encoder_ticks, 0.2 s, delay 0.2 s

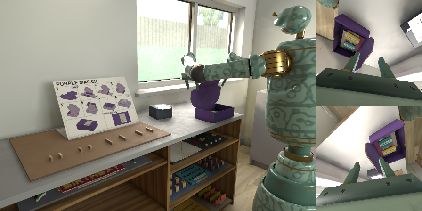R joints 87 26 -63 60 119 -103 -13, 645 -158 219, 11 41 -91, -97 25 0, 56. L joints 85 32 -65 74 115 -98 2, 621 151 218, 17 -39 -91, 92 39 0, 56. Torso joints 307. Base. Camera -395 1175 440, 79 -57 -23, -59 -81 1
3032,2344,1333,2727,3406,879,1897,56,3011,2408,1313,2892,3361,933,2066,56,307,0,0,2048

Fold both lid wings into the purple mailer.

3006,2363,1315,2801,3355,934,1990,12,2992,2412,1295,2941,3305,978,2152,14,307,0,0,2048
